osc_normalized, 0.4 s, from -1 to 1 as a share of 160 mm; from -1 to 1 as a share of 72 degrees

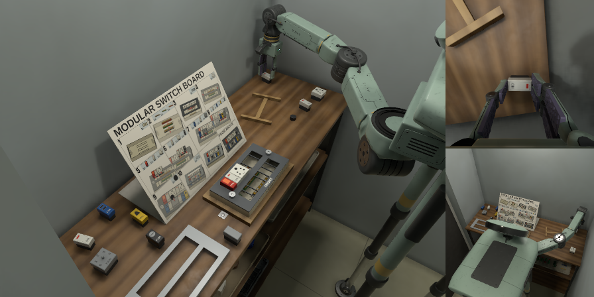R 781 -391 847, 0 0 -100, 98 -19 0, 44. Base. Camera 235 741 1566, 41 -60 -69, -82 -57 1

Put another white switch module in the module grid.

[-0.004, 0.018, 0.244, 0.000, 0.000, 0.000, 0.45, 0.000, 0.000, 0.000]
